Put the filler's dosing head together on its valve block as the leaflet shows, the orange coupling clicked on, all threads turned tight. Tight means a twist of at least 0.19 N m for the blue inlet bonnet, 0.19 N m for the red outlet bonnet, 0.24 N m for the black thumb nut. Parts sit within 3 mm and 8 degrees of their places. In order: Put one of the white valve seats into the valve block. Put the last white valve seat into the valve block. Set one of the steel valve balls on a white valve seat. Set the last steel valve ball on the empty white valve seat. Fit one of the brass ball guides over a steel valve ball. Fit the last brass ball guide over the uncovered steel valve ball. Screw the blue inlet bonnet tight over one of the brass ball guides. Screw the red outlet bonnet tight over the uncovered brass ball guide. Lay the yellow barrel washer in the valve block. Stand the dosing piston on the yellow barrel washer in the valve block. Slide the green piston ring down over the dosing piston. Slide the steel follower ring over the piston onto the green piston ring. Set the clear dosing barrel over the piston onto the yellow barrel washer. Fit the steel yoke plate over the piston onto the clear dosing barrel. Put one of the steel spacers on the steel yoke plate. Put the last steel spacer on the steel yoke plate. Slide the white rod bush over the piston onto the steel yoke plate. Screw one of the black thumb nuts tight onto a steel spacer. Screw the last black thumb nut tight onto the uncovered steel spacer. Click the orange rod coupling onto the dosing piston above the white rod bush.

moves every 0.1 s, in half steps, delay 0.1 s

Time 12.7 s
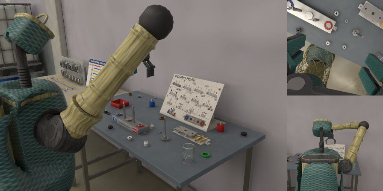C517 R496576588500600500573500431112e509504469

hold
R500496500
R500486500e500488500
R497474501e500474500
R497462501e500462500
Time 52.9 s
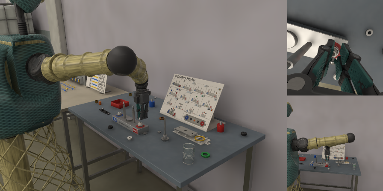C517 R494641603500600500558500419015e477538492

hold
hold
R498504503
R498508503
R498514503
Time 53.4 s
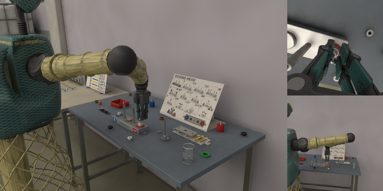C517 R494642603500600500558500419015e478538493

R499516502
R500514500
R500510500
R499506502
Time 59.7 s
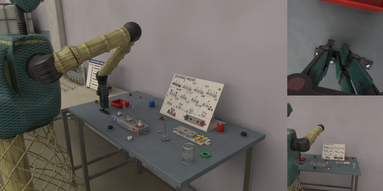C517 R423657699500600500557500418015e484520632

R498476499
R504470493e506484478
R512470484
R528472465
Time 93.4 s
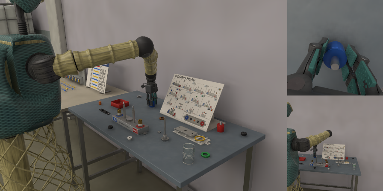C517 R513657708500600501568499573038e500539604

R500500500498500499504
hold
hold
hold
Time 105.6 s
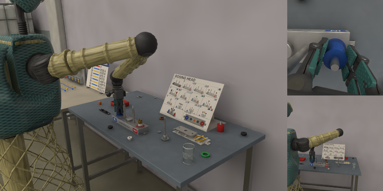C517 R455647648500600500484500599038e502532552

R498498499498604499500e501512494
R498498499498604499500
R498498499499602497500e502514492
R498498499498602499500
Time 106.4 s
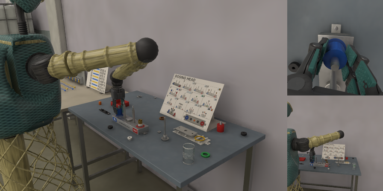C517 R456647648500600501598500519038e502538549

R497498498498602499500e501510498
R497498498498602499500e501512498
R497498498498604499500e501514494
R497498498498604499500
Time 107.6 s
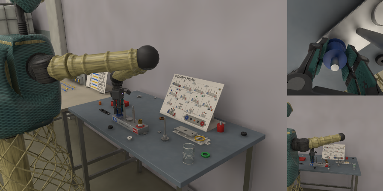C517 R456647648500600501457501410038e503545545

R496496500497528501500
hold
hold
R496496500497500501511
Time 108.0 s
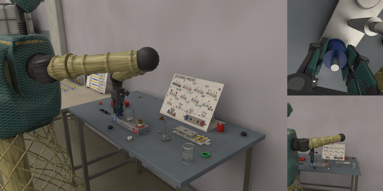C517 R456647648500600501433501426038e503547545

hold
hold
hold
hold
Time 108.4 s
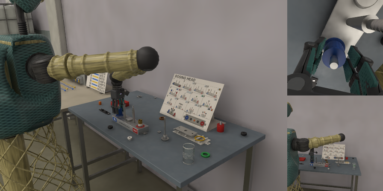C517 R455646648500600500432500426049e503546545

R499502502500488500500
R499502502500472500500
R499502502500446500500e501496503
R500500500500418500500
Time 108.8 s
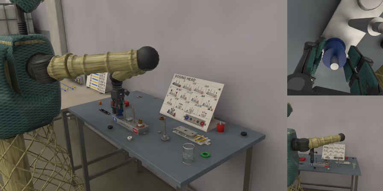C517 R455647648500600500444500417049e503546546

R500500500500402500500e500490504
R500498500499396502500
R500500500499394502500e500490504
R499498502500396500500
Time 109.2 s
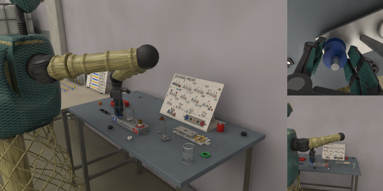C517 R455647648500600500504500400049e503544547

R497500501500396500500e500488507
R500498500500396500500
R500500500499394502500e500488504
R499498502499396502500
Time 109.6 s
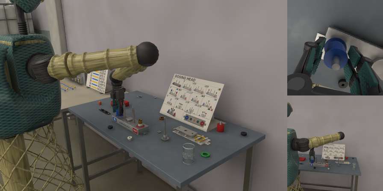C517 R455647648500600500573500432049e503541548

R499500502499396502500e500486507
R499498502500396500500
R498500499500396500500e499490506
R498498499500396500500
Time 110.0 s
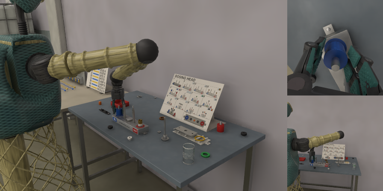C517 R455647648500600500600500503049e502537550

R500500500499396502500e500490504
R502498501499396502500
R500500500499394502500e500488504
R499498502502394501500
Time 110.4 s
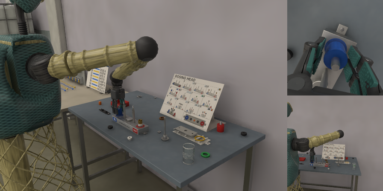C517 R456647648500600500561500579049e502534552

R497500501502396501500e498488508
R500500500500396500500e499488506
R500500500500396500500
R500498500500394500500e498486508
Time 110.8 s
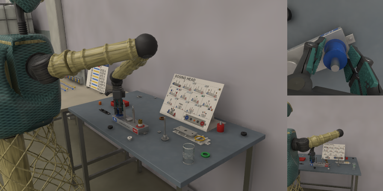C517 R455647648500600500498500600049e502532553

R499498502499394502500
R499500502499396502500e498488511
R499500502500420500500
R498498499500458500500
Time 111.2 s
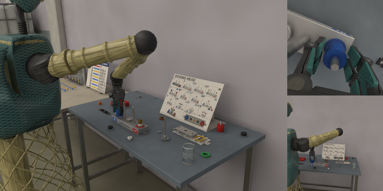C517 R455647648500600500423500563049e501528555

R500498500500484500500
R500500500
hold
R498500499500500500484
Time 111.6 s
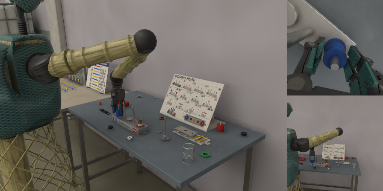C517 R455647648500600500415500553049e501527555

hold
hold
hold
hold
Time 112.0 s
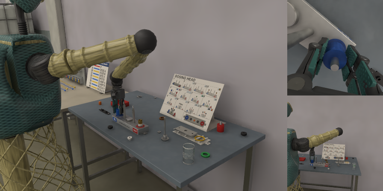C517 R455647648500600500415500553039e501527555

R499500502500528500493e501508498
R499500502500568500504e502514492
R499500502500594500500e502516492
R500500500500602500500e502514489
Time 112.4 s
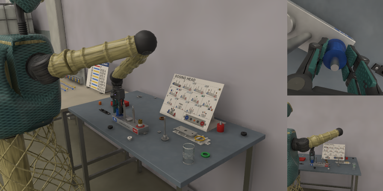C517 R455647648500600500430500571039e501529554

R500500500501604498500e502514489
R500500500499604497500e502514497
R500500500498604499500
R500500500498604499500e502514492
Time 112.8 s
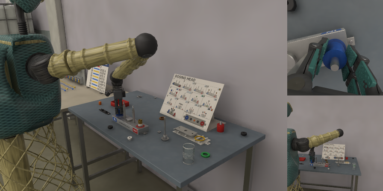C517 R455647648499600500509500600039e502532552

R500498500499602497500
R498498499499602497500e502514492
R498498499498602499500
R498498499498602499500e502512497
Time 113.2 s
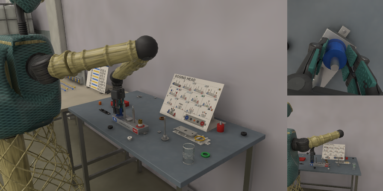C517 R455647648500600501575500566039e502536550

R498498499498604499500
R498498499498604499500e501514494
R497498498498604499500
R497498498498602499500e501514494
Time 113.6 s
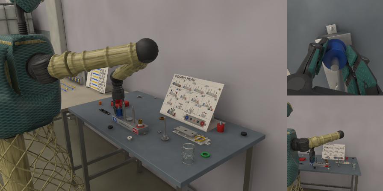C517 R456647648500600501600500495039e502539549

R497498498498602499500
R497498498498602499500e501512498
R497498498498604499500e501514498
R497498498498604499500
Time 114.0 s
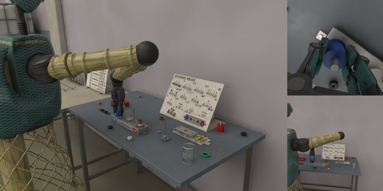C517 R456647648500600501575501434039e502541548

R496498500498602499500e501512503
R496498500498602499500
R496498500497604501500e501514498
R496498500497604501500
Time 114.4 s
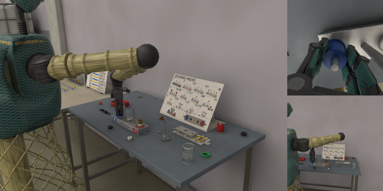C517 R456647648500600501498501400039e503544546

R496498500497604501500e501512503
R495498501497584501500
R495498501497550501500
R495498501497520501500
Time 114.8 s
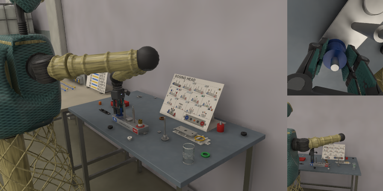C517 R456647648501600501436501423039e503546546

Re502504501
R495498501499500502500
hold
hold
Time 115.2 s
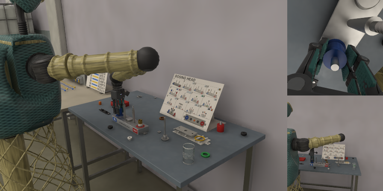C517 R456647648501600500432501426039e503547546

R495498501499498502510
hold
hold
hold
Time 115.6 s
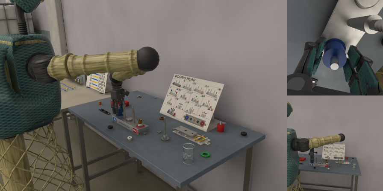C517 R455647648501600500433500426049e503547546

R500500500500492500500
R500502500500478500500
R500502500500454500500
R499500502499424502500e501496503
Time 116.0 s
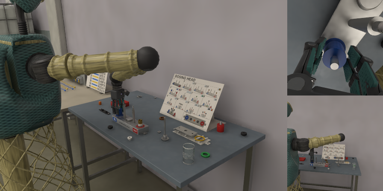C517 R455647648500600500439500421049e503546546

R499498502499402502500
R500500500502396501500
R500498500502394501500e498486503
R500498500500394500500
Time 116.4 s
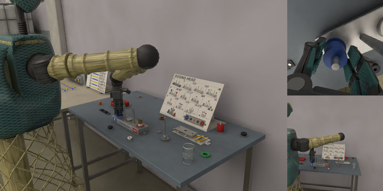C517 R455648648500600500509500400049e503543547

R500498500500396500500e499488506
R499500502499396502500
R499500502499396502500e500490507
R499498502500394500500
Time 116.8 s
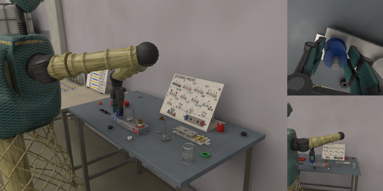C517 R455647648500600500577500436049e503540549

R498500499500396500500e500486504
R500500500500396500500
R500500500500396500500e499488506
R500498500500396500500e499490502
